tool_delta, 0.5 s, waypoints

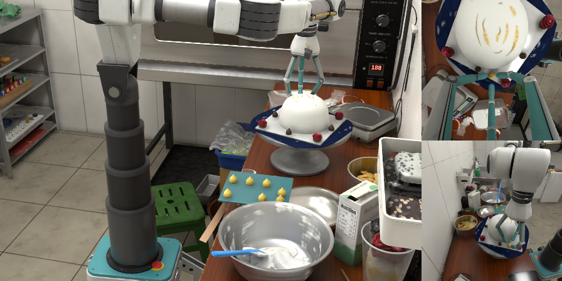R 272 660 1557, 0 100 0, -84 0 54, 26, tips 0 -19 200, 17 10 200, -17 9 200. Base. Camera 1628, 0 46 89, 100 1 0

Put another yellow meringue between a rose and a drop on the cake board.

R560491400500500500501t500499500i500500500m501499500 B500500500
